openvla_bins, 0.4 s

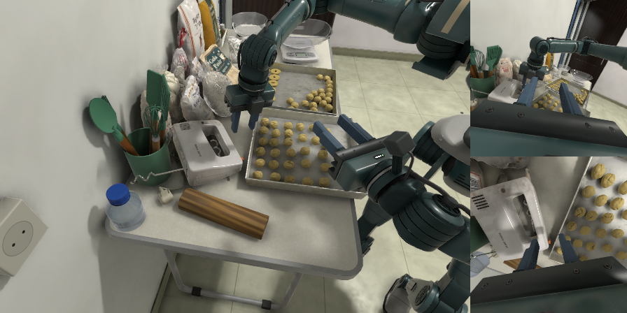R 22 -82 737, -13 65 75, 92 -21 35, 40. L 174 -55 498, -38 -67 63, 92 -27 27, 44. Camera 1323, 1 -69 -73

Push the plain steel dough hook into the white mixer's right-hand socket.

128 127 128 128 128 128 92 128 128 128 128 128 128 102
